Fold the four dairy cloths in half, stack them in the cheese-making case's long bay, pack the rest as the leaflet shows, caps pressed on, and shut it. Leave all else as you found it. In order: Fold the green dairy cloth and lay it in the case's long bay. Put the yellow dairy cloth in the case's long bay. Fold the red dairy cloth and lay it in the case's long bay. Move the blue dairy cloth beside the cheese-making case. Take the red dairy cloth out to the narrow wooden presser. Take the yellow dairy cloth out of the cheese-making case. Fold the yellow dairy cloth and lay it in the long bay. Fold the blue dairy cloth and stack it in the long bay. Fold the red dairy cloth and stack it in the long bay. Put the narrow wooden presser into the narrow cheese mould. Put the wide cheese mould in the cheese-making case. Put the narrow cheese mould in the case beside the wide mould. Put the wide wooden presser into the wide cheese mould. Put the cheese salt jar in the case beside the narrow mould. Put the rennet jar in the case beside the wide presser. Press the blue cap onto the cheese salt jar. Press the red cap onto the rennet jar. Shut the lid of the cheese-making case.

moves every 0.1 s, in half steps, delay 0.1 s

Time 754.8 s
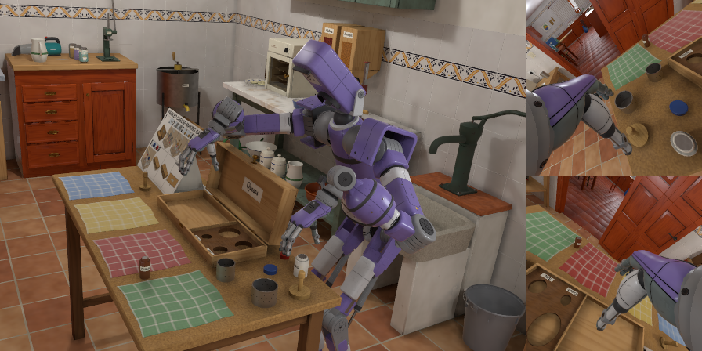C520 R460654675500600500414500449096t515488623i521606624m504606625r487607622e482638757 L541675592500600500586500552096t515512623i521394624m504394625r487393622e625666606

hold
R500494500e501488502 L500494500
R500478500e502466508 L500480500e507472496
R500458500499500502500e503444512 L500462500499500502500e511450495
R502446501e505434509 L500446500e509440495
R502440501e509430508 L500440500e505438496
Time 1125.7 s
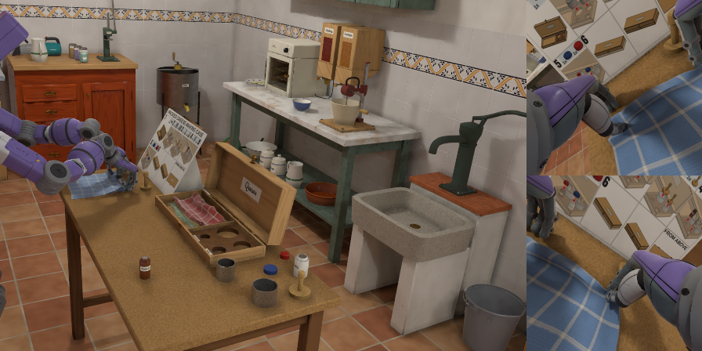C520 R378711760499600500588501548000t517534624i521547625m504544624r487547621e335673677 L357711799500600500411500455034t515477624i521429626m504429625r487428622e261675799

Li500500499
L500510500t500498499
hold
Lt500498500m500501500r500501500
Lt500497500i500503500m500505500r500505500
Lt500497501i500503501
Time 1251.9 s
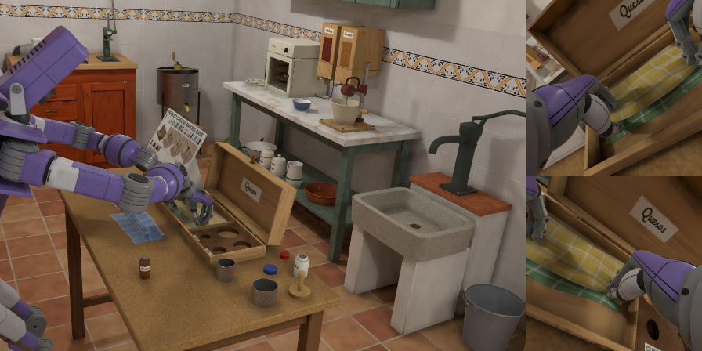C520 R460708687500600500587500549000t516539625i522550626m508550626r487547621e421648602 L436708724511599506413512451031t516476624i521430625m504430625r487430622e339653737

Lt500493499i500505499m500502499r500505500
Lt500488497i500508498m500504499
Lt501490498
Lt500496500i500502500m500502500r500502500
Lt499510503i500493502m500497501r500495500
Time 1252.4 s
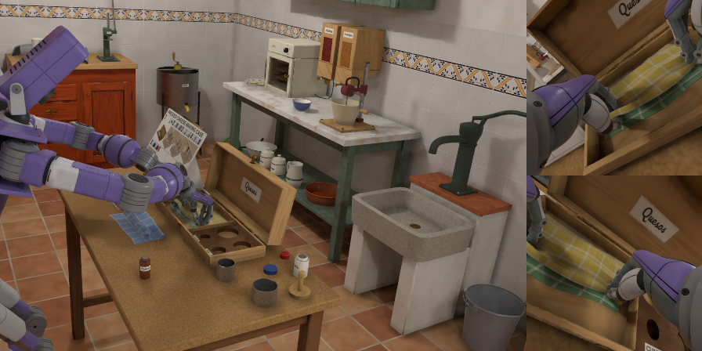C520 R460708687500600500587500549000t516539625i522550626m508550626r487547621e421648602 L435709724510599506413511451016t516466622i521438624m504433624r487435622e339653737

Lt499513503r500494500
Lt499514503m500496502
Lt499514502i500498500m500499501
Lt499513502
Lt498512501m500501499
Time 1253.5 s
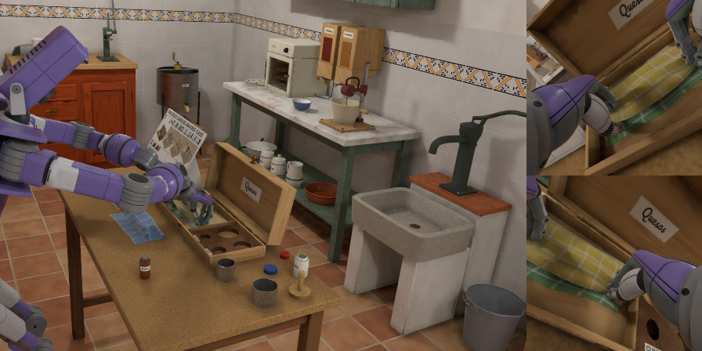C520 R460708687500600500587500549000t516539625i522550626m508550626r487547621e421648602 L436708724508600505413510451033t515478625i521430625m504430625r487429622e340653737

L501498502493500512500t499504500
L502498499496500507500t499500500
Lt501494499
Lt501492499
hold
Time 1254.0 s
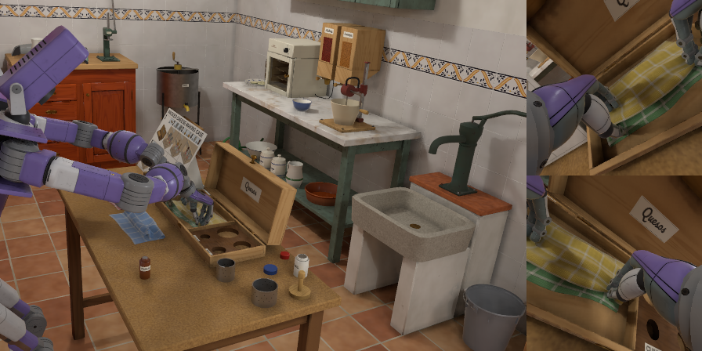C520 R460708687500600500587500549000t516539625i522550626m508550626r487547621e421648602 L436708724499600499413498451038t514483625i521430625m504430625r487429622e343651736

Lt500499500i500501500r500501500
L500502500501500498500t500495500i500505500m500504500r500506500
L501502502502500493500
L501502502504500493500t500495500i500505500m500504500r500506500
L502502501t500496500i500505500m500504500r500506500e499496502
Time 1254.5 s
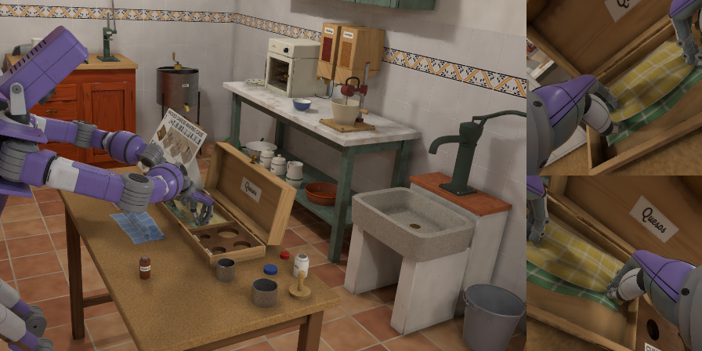C520 R460708687500600500587500549000t516539625i522550626m508550626r487547621e421648602 L436708724501600500413501451027t515475624i521434625m504433625r487434622e342651736

L504502501t500496500i500505500m500504500r500506500
L505500503t500496500i500505500m500504500r500506500
L505500503t500496500i500506500m500504500r500506500
L505500503499500502500t500496500i500506500m500504500r500506500
Lt500495500i500506500m500504500r500506500
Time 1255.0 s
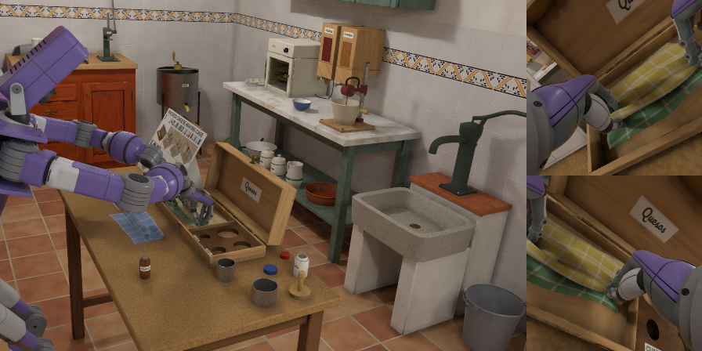C520 R460708687500600500587500549000t516539625i522550626m508550626r487547621e421648602 L437708725503600502413503451014t515469624i521441626m504439625r487442622e342651736

L502500501497500503500t500495500i500506500m500504500r500506499
L502500501t500495500i500506499m500504500r500506499
L502500501499500502500t500495500i500507499m500504501r500505500
Lt500494499i500506498m500504500
Lt500493499m500505500
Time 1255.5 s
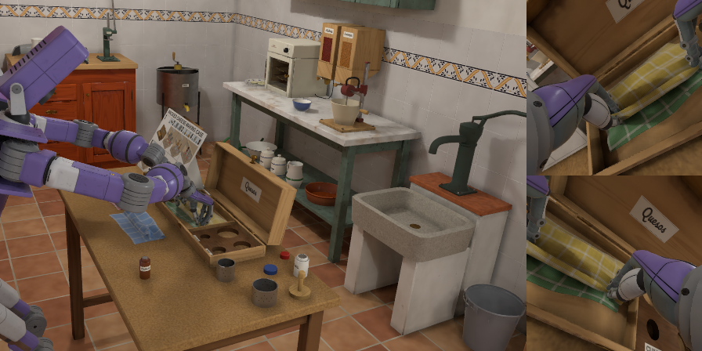C520 R460708687500600500587500549000t516539625i522550626m508550626r487547621e421648602 L437708725500600500413500451003t515465625i521449626m504445625r487451622e343650735

Lt500496499m500506500
Lt500497499i499501500
Lt500494498m500501499
Lt501481494i499509497m500504497
Lt503470488i498516493m501507495
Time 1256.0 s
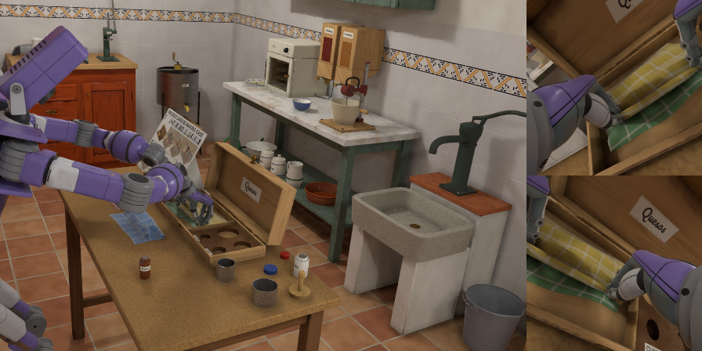C520 R460708687500600500587500549000t516539625i522550626m508550626r487547621e421648602 L437708725500600500413500451000t515464625i521449626m504450626r487453622e344650735

Lt504464483i498520490m501510495
hold
Li494519491
Li496521490
hold
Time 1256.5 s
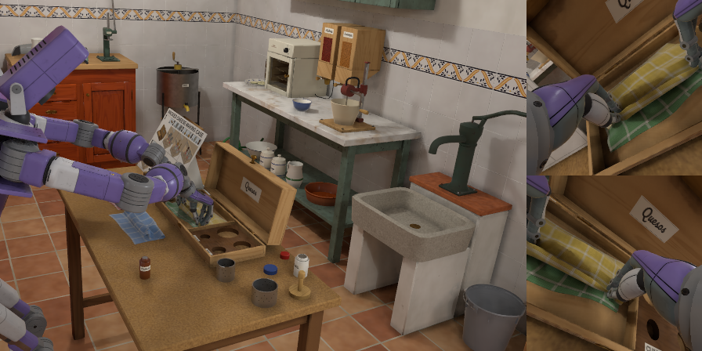C520 R460708687500600500587500549000t516539625i522550626m508550626r487547621e421648602 L437708725500600500413500451000t514459624i521448626m504450625r487453622e344650735

L501500502
R502496499 L502496501t505467483
R502490501 L505490503
R505482503 L507482504
R507476504500498500500 L510476505
R511474507 L512474507
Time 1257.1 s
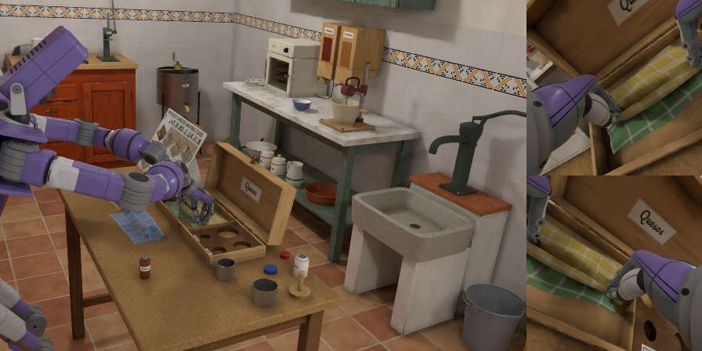C520 R460705687500600500587500549000t516539625i522550626m508550626r487547621e422647602 L438705726500600500413500451000t515459624i522449626m504450625r487453622e344649735

R511476509 L514476506
R513476509 L515476508
R512476507 L513476509
R510484505 L508484506
R505492503 L505492503
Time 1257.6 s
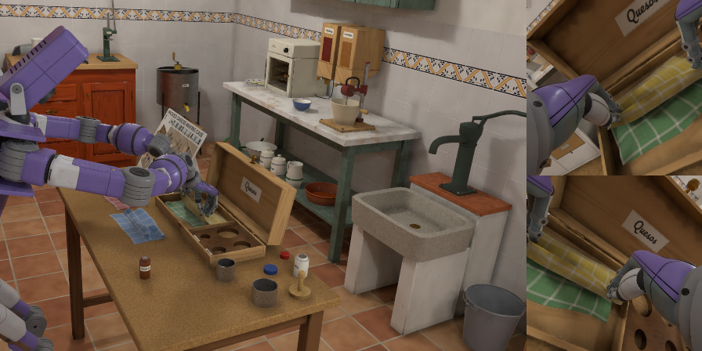C520 R464699689500600500587500550000t516539625i522550626m508550626r487547621e422644604 L442699728500600500413500451000t515459624i522449626m504450625r487453622e347646734

R502496501
hold
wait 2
R501498502 L500498500
R505492503499500498500e501490504 L505492503502498499500
R510484505e502486508 L511484507
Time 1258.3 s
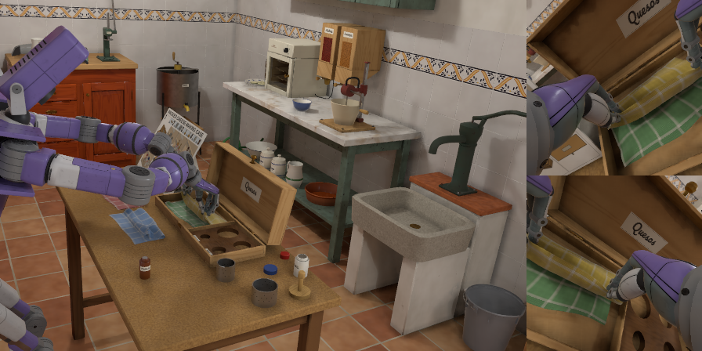C520 R464698690500600500587500550000t516539625i522550626m508550626r487547621e422643604 L442698728500600500413500451000t515459624i522449626m504450625r487453622e347645734

R515476510501500498500e501484510 L515476510501500498500
R520470513 L520470513
R523462514503500497500 L523462514501500496500
R522464512503500497500 L523462514503500495500
R523460514 L523458514
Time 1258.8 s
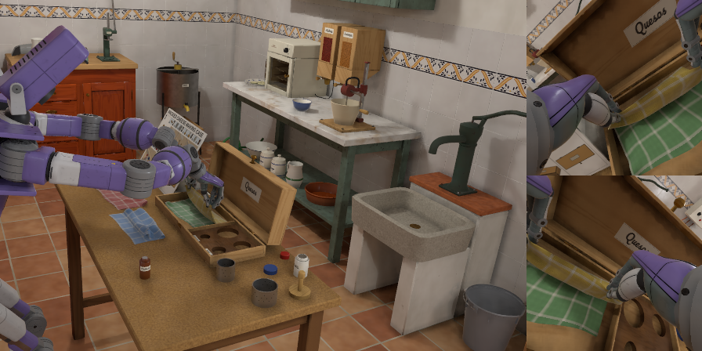C520 R469691692502600501587498550000t516539625i522550626m508550626r487547621e422639608 L447691731502600501413502450000t515459624i522449626m504450625r487453622e350642733

R520456513501500496500 L520458513501500498500
R518456511 L518456511501500498500e513472494
R513456509501500498500 L513456509
R510460505 L510458505
R506464505 L505466503
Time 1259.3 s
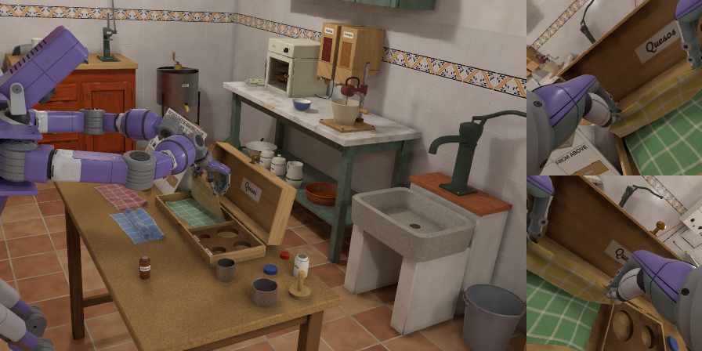C520 R474680695504600502587495550000t516539625i522550626m508550626r487547621e422634612 L452680734504600502413505451000t515459624i522449626m504450625r487453622e353636731

R503472503 L505472503
R502484499 L502482501
R502492499
hold
L500500500
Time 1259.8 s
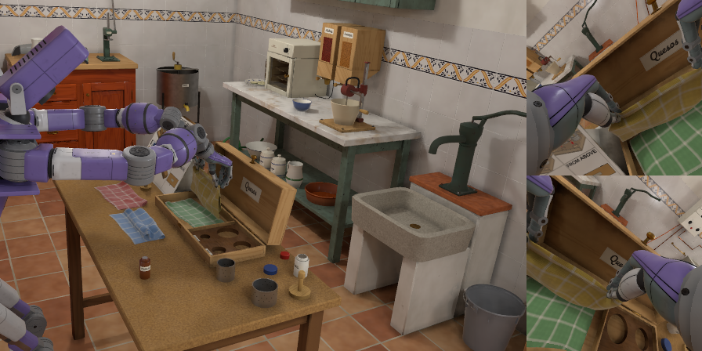C520 R475674696504600503587495550000t516539625i522550626m508550626r487547621e422631613 L453674734504600502413505450000t515459624i522449626m504450625r487453622e355633730

hold
hold
hold
hold
hold
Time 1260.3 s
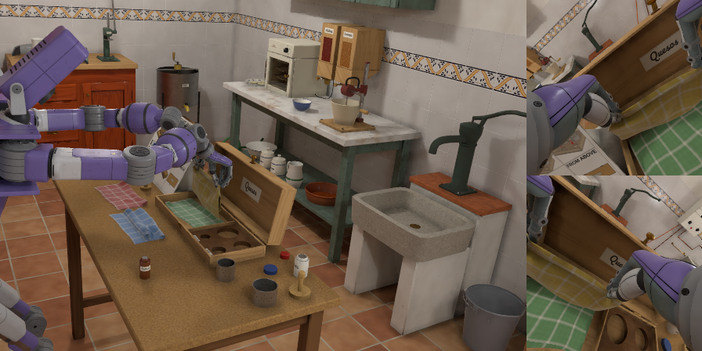C520 R475674696504600503587495550000t516539625i522550626m508550626r487547621e422631613 L453674734504600502413505451000t515459624i522449626m504450625r487453622e355633730

hold
hold
hold
hold
hold
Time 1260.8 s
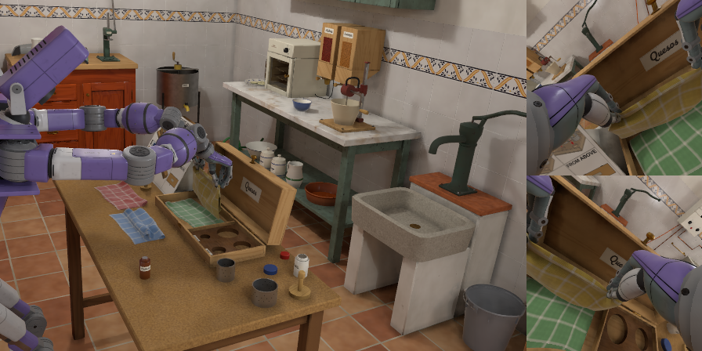C520 R475674696504600503587495550000t516539625i522550626m508550626r487547621e422631613 L453674734504600502413505451000t515459624i522449626m504450625r487453622e355633730

hold
hold
R494488495 L494490495
R489478491 L489478491
R482470480 L480468483
R472468471e511480459 L471468473
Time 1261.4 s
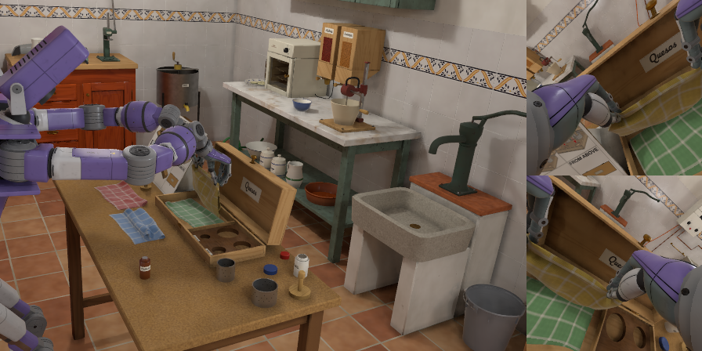C520 R473671695505600503587495550000t516539625i522550626m508550626r487547621e422631611 L451671733504600503413505451000t515459624i522449626m504450625r487453622e354632731

R463476461 L463476461
R457486452499500502500 L456486450e477492521
R452494445 L452492445499500502500e477490519
R451498441 L452498443
R449500442497500503500 L449500442
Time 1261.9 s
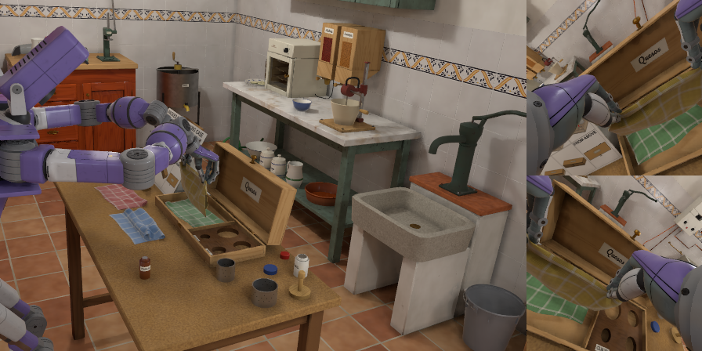C520 R462666683504600503587495550000t516539625i522550626m508550626r487547621e425628597 L441666721504600503413505450000t515459624i522449626m504450625r487453622e348630736

R449502440 L449502440499500504500
R449502442499500504500 L450500444
R451502441e493496442 L451502441497500503500
R451502440497500503500 L451502440497500503500
R451504441497500503500 L453504441
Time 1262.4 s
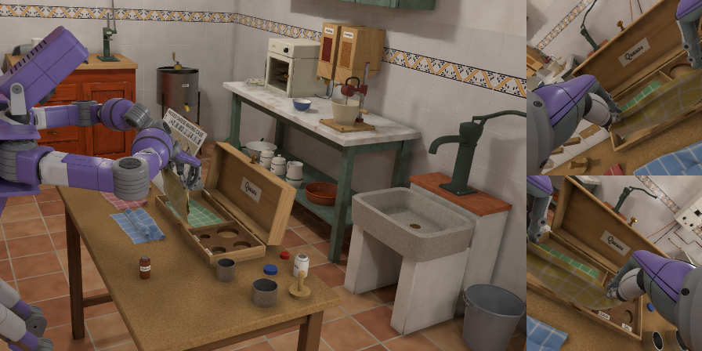C520 R449666667503600502587496550000t516539625i522550626m508550626r487547621e424629580 L427666706503600501413503450000t515459624i522449626m504450625r487453622e345631739

R453510441 L455510440e507502496
R456514438 L456514438499500502500e510502493
R458518435499500502500 L458516435
R458518437 L460516437499500502500
R461520439499500502500 L461520439
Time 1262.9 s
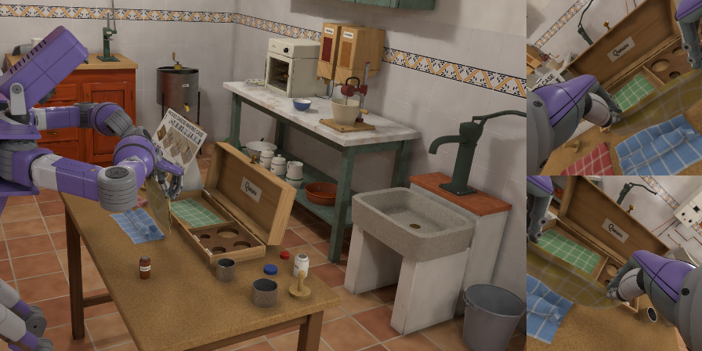C520 R437669651502600501587498550000t516539625i522550626m508550626r487547621e420629564 L415669689502600501413502450000t515459624i522449626m504450625r487453622e347633737

R461520441 L461520439499500502500
R465516446499500502500 L465518444e525506478
R469514453 L469516453e522492481
R477512465499500502500 L477510465e517484487
R487508477 L485506477e512486490
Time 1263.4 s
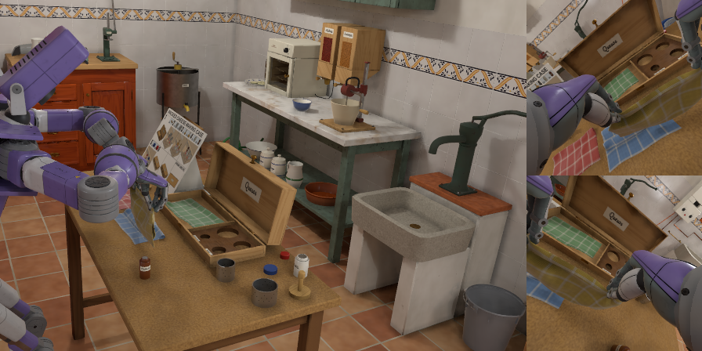C520 R427674636501600501587499550000t516539625i522550626m508550626r487547621e412631549 L406674675501600500413501450000t515459624i522449626m504450625r487453622e353635732

R495504489 L493504490e507492494
R497500497 L499502496499500502500
L500500500
hold
hold
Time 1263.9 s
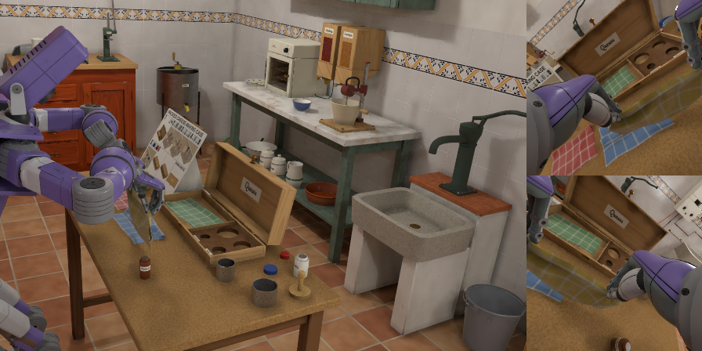C520 R426674634500600500587500550000t516539625i522550626m508550626r487547621e410630546 L404674673500600500413500450000t515459624i522449626m504450625r487453622e354633730

hold
hold
B500499500
B499494500
B498487500
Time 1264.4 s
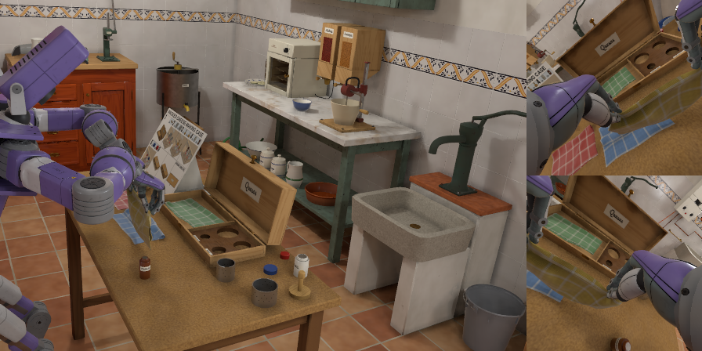C520 R426674634500600500587500550000t516539625i522550626m508550626r487547621e410630546 L404674672500600500413500450000t515459624i522449626m504450625r487453622e354633730

B497481500
B495475500
B494471500
B494467500
B495465500
